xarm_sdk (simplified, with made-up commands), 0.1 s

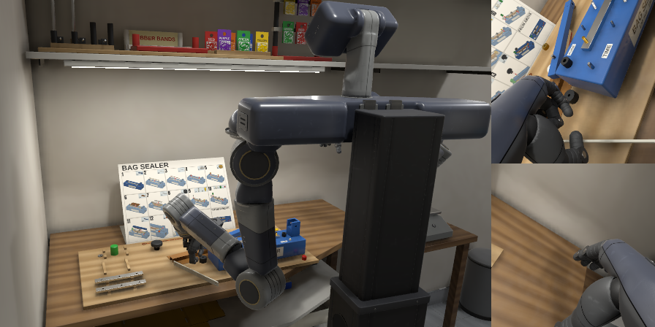R 542 -241 362, 0 0 -100, 100 0 0, 96, tips 15 -12 123, 21 106 124, 4 106 125, -13 107 122, -28 104 102. L 385 276 56, 1 1 -100, -86 50 0, 11, tips 17 -28 106, 17 -66 108, 6 -43 74, -10 -41 66, -21 -39 59. Base. Camera -736 491 657, 92 -30 -25, -30 -95 3
right.set_servo_cartesian([542.4, -240.9, 361.6, -179.9, -0.1, 90.0])
right.set_gripper_position(850)
right.move_thumb(14.9, -12.0, 123.1)
right.move_index(21.1, 105.6, 124.2)
right.move_middle(3.9, 106.3, 125.3)
right.move_ring(-12.6, 106.7, 121.6)
right.move_little(-28.1, 104.4, 102.2)
left.set_servo_cartesian([384.9, 276.0, 56.1, -179.7, 0.9, -120.2])
left.set_gripper_position(98)
left.move_thumb(17.4, -28.4, 106.3)
left.move_index(17.3, -65.6, 108.2)
left.move_middle(6.4, -43.3, 74.4)
left.move_ring(-10.3, -40.6, 65.9)
left.move_little(-21.3, -39.1, 59.5)
base.move(0.0, 0.0, 0.0)

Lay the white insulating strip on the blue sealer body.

right.set_servo_cartesian([542.5, -240.9, 361.6, -180.0, 0.0, 90.0])
left.set_servo_cartesian([378.8, 282.4, 48.2, -180.0, 0.6, -129.2])
left.set_gripper_position(100)
left.move_thumb(17.4, -28.3, 106.2)
left.move_index(17.0, -65.6, 108.1)
left.move_middle(6.3, -43.2, 74.5)
left.move_ring(-10.4, -40.5, 65.6)
left.move_little(-21.0, -39.1, 59.5)
base.move(-0.2, -0.1, 0.0)
